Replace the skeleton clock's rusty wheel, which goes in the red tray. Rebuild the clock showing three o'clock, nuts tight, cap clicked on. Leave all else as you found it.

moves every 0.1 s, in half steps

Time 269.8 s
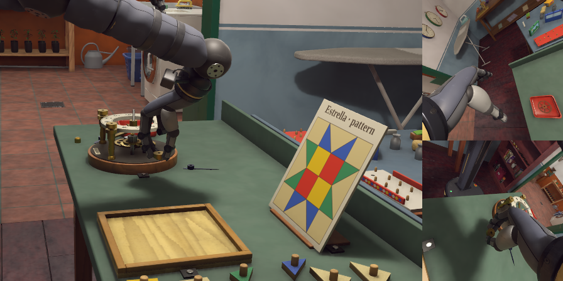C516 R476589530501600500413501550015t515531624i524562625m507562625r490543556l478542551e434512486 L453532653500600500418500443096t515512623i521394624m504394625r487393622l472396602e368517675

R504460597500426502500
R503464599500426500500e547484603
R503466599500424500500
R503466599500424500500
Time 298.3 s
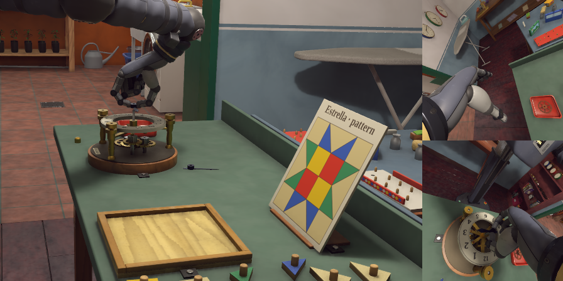C516 R458580571497600497400497509002t518535606i518560607m506545563r490543556l478542551e445516510 L453532653500600500418500443096t515512623i521394624m504394625r487393622l472396602e368517675

hold
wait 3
R500502500
R500504498502500502500
R500506498
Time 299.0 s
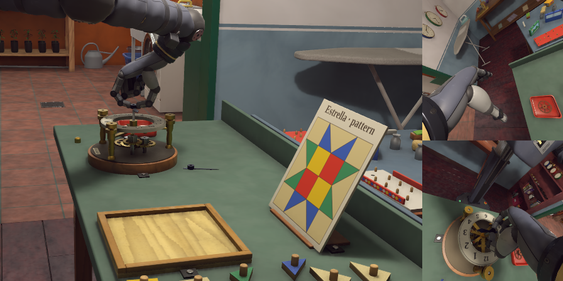C516 R458580571496600497400496509002t518535606i518560607m506545563r490543556l478542551e445516510 L453532653500600500418500443096t515512623i521394624m504394625r487393622l472396602e368517675

R500508500
R500508500
R500508500
R500508500
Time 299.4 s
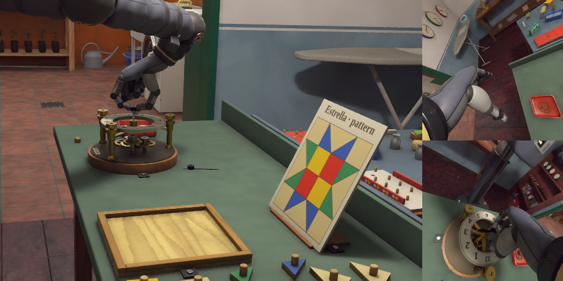C516 R458581571496600498400496509002t518535606i518560607m506545563r490543556l478542551e445517510 L453532653500600500418500443096t515512623i521394624m504394625r487393622l472396602e368517675

hold
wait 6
R500502500t500505498i501494497
Rt500499500i500499500
Rt500498500i500501500
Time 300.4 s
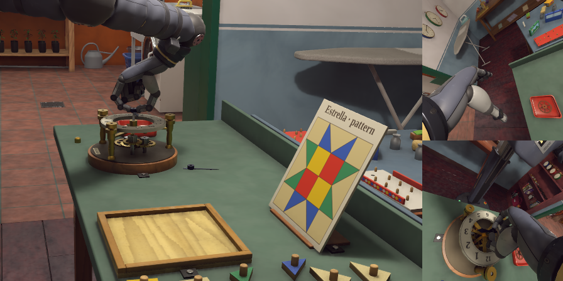C516 R458582571496600498400496509003t518535606i518560607m506545563r490543556l478542551e445517510 L453532653500600500418500443096t515512623i521394624m504394625r487393622l472396602e368517675

R500500500t500497501i500503500
R500492500
R500482500t500499500
R498480500502502496500t500499499m500499504r500499502l500499501
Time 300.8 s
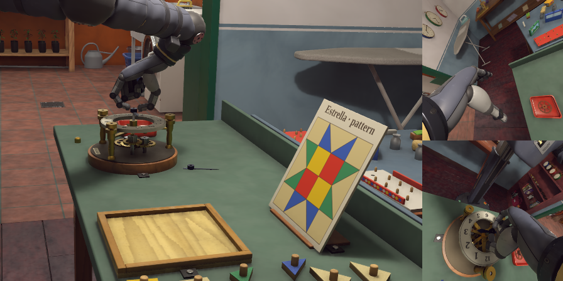C516 R458581571496600498400496509007t518532606i518563607m506545563r490543556l478542551e445517510 L453532653500600500418500443096t515512623i521394624m504394625r487393622l472396602e368517675

R494486497505502490500t500499500m500499506r500498506l501498505
R496494498505500492500i499500500m500500506r500499505l500498504
R498498500t500499501m500500506r500499503l501498506
Rm500500506r500498504
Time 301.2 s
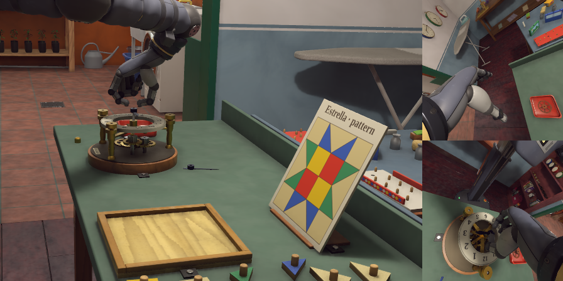C516 R458579571500600500400500509007t518531606i518563607m506544569r490541561l478540556e444516507 L453532653500600500418500443096t515512623i521394624m504394625r487393622l472396602e368517675

Rm500499504l501499504
Rt500504500i501496501m500500503r500500504
Rt500505500
Ri501495500
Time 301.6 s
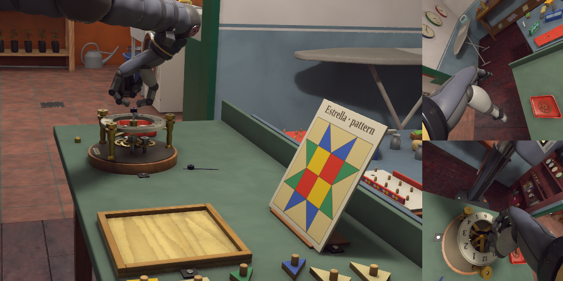C516 R458579571500600500400500509003t518533606i518560608m506543574r490540565l479539560e444516507 L453532653500600500418500443096t515512623i521394624m504394625r487393622l472396602e368517675

Rt500501499i500498499m500500499
Rt500499500i500499500m499500500
Rt500498499i500498499m499500500
Rt500501499i500496499m500500499r500500499l500501498
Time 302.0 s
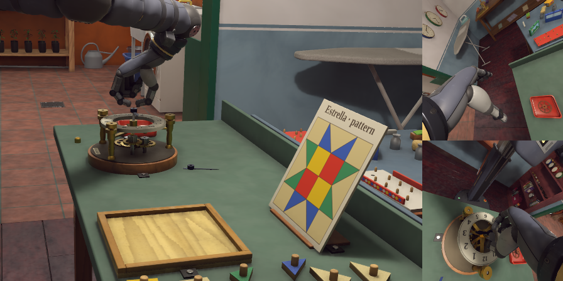C516 R458579571500600500400500509001t518534606i519558608m506543574r490540566l479539560e444516507 L453532653500600500418500443096t515512623i521394624m504394625r487393622l472396602e368517675

Rt499500500i500499500m501500500r500500501l500501500
Rt500503499i500498499m501500499r500500499l500500499
Rt500501501i500502501m500500501r500500501l500500501
hold
R500502500
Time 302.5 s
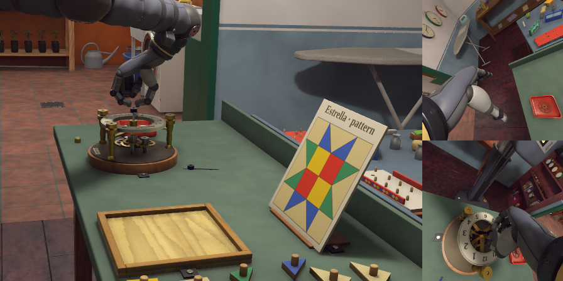C516 R458579571500600500400500509000t518536606i519557608m506543574r490540566l479539559e444516507 L453532653500600500418500443096t515512623i521394624m504394625r487393622l472396602e368517675

R500506500
R500508500
R500510500
R500510500
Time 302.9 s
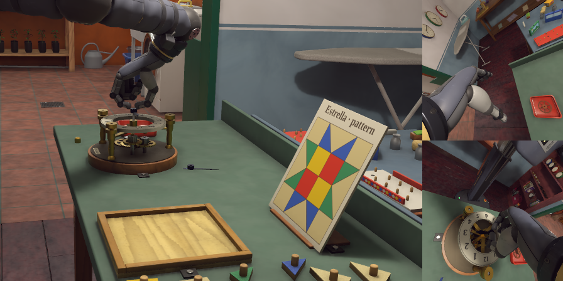C516 R458580571500600500400500509000t518536606i519558608m506543574r490540566l479539559e444516507 L453532653500600500418500443096t515512623i521394624m504394625r487393622l472396602e368517675

R500512500
R500512498i499500500
R500512498
R500512498
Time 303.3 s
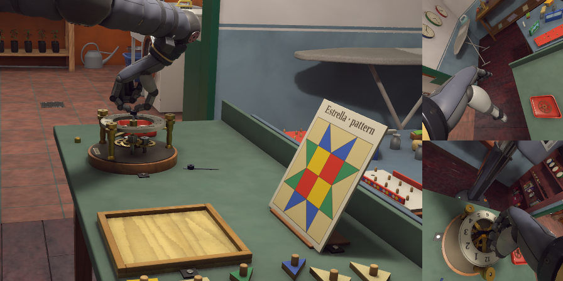C516 R458582571500600501400500509000t517537605i518558608m506543574r490540566l479539559e444517507 L453532653500600500418500443096t515512623i521394624m504394625r487393622l472396602e368517675

R500512500t500499502
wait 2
Rt500499503
R500506498t500498503
Ri500499500
